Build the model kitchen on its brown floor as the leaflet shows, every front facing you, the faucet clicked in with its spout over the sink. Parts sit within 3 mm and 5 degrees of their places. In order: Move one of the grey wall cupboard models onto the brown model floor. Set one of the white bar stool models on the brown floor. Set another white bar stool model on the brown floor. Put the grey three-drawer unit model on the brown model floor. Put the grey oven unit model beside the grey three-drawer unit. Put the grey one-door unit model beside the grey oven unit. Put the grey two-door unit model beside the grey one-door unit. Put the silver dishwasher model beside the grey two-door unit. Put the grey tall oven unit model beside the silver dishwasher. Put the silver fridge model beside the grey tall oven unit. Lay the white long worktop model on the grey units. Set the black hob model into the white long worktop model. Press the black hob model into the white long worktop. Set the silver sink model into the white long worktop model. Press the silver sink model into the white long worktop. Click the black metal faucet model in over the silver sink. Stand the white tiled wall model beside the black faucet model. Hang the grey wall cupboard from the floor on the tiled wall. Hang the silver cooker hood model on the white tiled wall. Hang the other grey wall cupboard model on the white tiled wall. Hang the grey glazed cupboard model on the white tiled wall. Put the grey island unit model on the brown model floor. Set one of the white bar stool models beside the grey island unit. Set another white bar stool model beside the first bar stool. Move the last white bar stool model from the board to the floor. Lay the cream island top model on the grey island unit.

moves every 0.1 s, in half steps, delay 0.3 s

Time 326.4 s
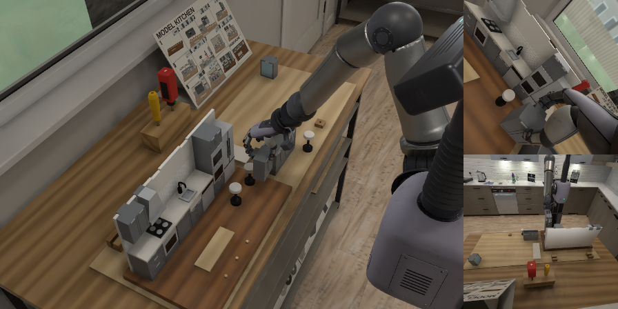C543 R511703463500600500410500544040t512512604i520565605m506565605r492537547e567598429

R415448409500502500500
R403442407500502500500
R391440415500502500500
R380440424500502500500
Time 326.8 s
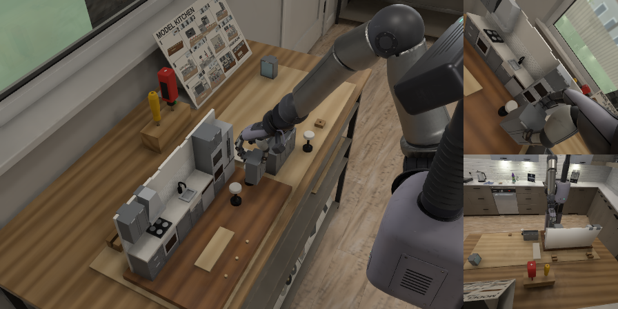C543 R504698455500600500410500545040t512512604i520565605m506565605r492537547e566596423

R370440440500504500500
R366444454
R369454467
R378468477498502501500
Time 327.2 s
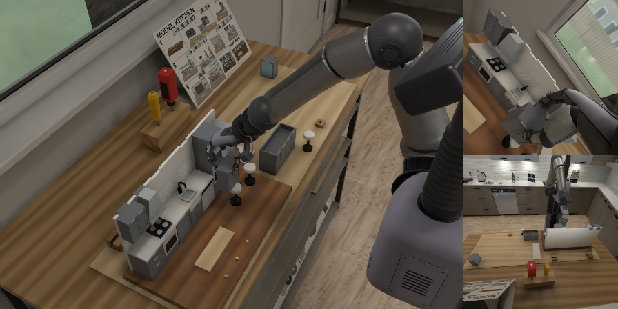C543 R486688441500600500411500546040t512512604i520565605m506565605r492537547e562596415

R403484485
R430496491
R464502494e472526508
R485500497
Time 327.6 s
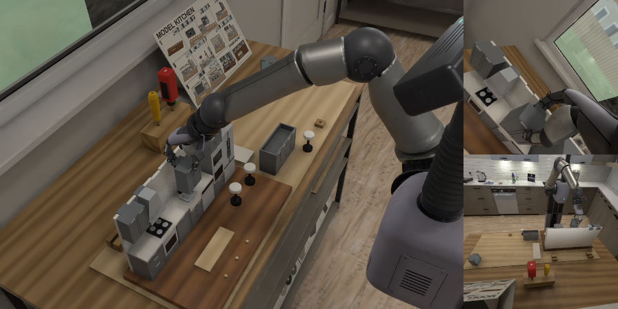C543 R463680434501600499412501547040t512512604i520565605m506565605r492537547e551603416

hold
R502496499t502515498
hold
hold
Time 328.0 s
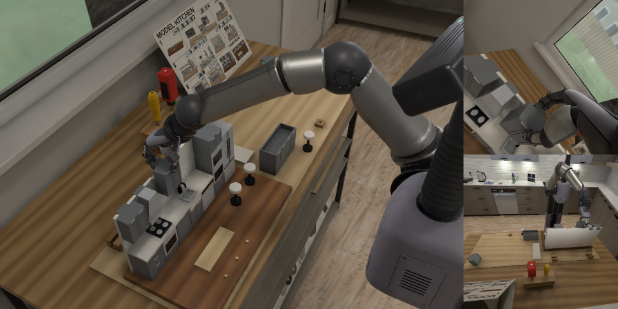C543 R454680433501600499412501548040t512512604i520565605m506565605r492537547e544609417

hold
hold
R502496499
hold
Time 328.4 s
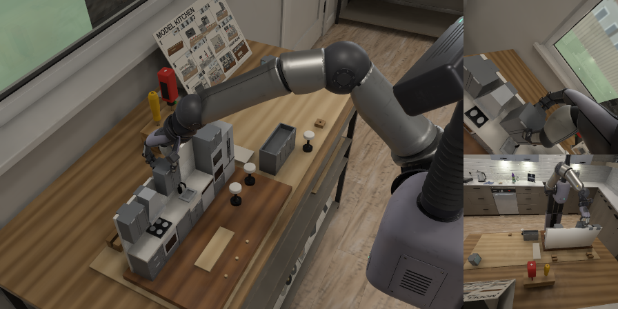C543 R454680433500600499412501548040t513512604i520565605m506565605r492537547e545609417

R502496499
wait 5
R495504497499502496500
R488510495501502492500
R485514495499502490500
R485512495498502491500
R489510496
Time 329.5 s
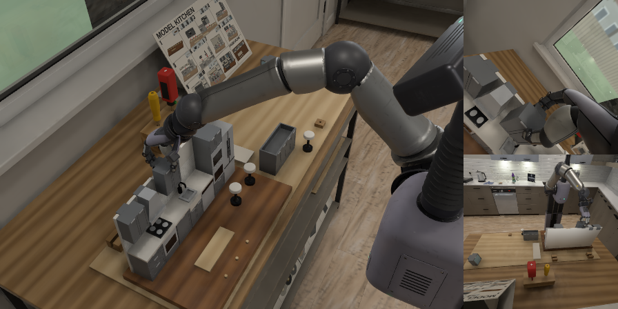C543 R454680433501600499412501548040t513512604i520565605m506565605r492537547e544609418

R493508498
R499510498
R502510499
R503512497501500502500
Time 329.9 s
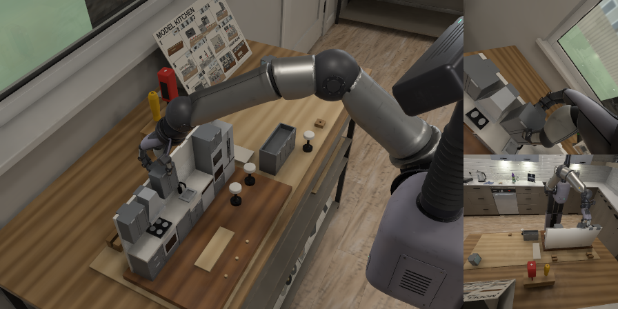C543 R451682432506600498413506549040t513512604i520565605m506565605r492537547e541613418

R505512496503500503500
R505512496504500505500
R505512496504500505500
R500508494
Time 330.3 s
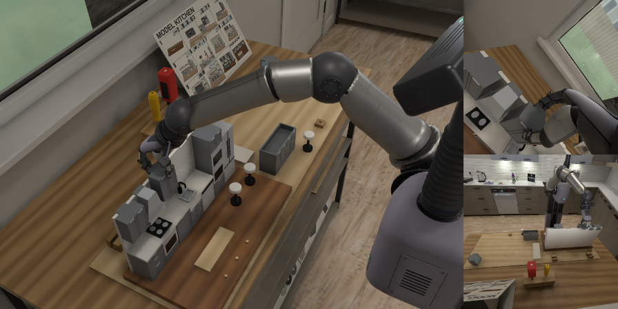C543 R451685432506600498413506549040t513512604i520565605m506565605r492537547e540614418

R499506493
R500504494
R500504497
R502504499
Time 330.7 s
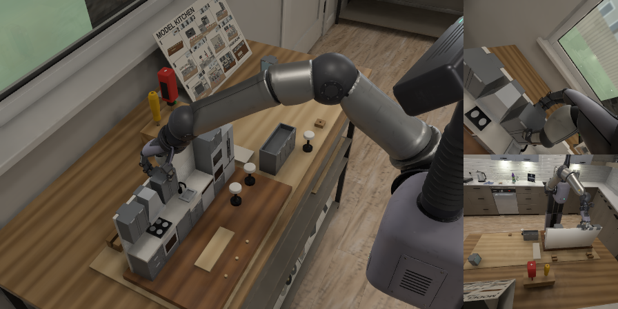C543 R451687432504600500413503549040t513512604i520565605m506565605r492537547e540614416

hold
R503502500
hold
hold
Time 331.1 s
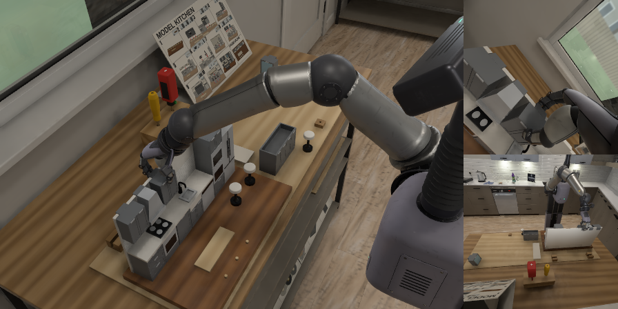C543 R451688432503600500413503549040t513512604i520565605m506565605r492537547e539614416

hold
hold
R502500499
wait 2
Rt500508499i500497500m500496499
Rt501500500i500499500m500499500
Rt500498500i500502500m500502500
Rt500497500i500503500m500503500
Rt500497500i500504500m500504500
Rt500495500i500506500m500506500r500499502
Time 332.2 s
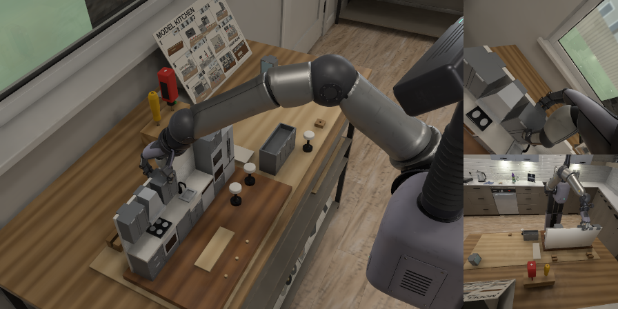C543 R451688432503600500413503549041t513511604i520565605m506565605r492537547e539614416

Rr500499504
Rt500498500m499504500r500499504
Rr500499505
Rr500499504
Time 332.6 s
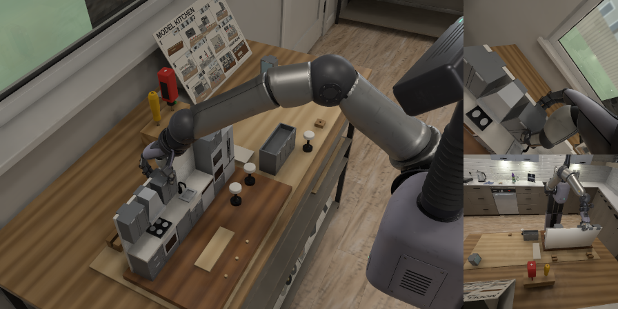C543 R451688432504600500413503549049t513508605i520570605m506570605r492536547e539614416

Rr500499504
hold
hold
R502478499
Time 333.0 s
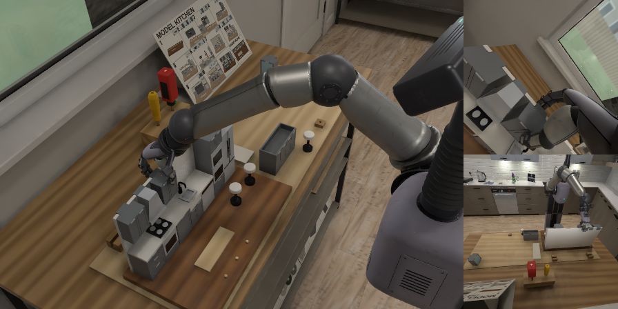C543 R451688432504600500413503549055t513505605i520573605m505573605r492535553e539614416

R505458503500502500500
R520446527501516502500
R539450556501532502500t500497500i500503500m500502500
R562466589501552502500
